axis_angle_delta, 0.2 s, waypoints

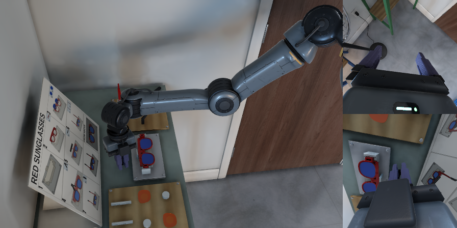R 477 -621 865, 9 13 -99, 91 -42 3, 11. L 476 46 945, -10 -51 -85, -97 25 -3, 94. Base. Camera 951 -109 1811, -58 -40 -71, -60 80 4

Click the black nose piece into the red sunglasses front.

right position: -1.0 0.3 2.6; rotation: -0.42 -0.25 -0.87 13.3; gripper: 0.0
left position: 0.0 0.1 0.0
